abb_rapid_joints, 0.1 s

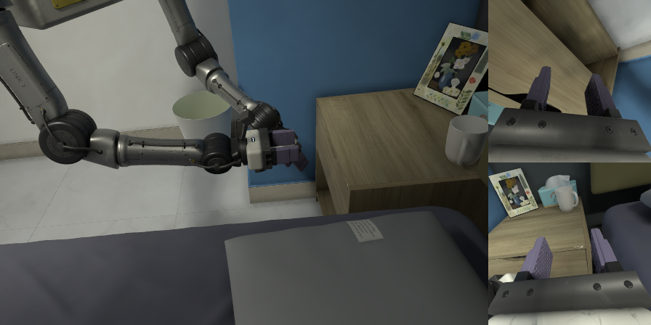R joints 16 1 -42 68 21 11 -9, 551 71 586, 80 60 0, 60 -80 0, 56. L joints 7 7 -22 73 -18 -62 101, 479 218 413, 40 28 -87, -89 36 -29, 51. Torso joints 175. Camera 922 -577 1100, -50 63 -59, 82 56 -10
T_ROB_R: MoveAbsJ [15.5,1.3,-41.9,67.9,21.2,11.2,-9.5], vmax, fine, tool0;
T_ROB_R: g_MoveTo 56.3;
T_ROB_L: MoveAbsJ [7.1,6.8,-22.2,72.9,-18.0,-61.8,100.6], vmax, fine, tool0;
T_ROB_L: g_MoveTo 50.5;
Set_torso [175.4];

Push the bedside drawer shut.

Stop;
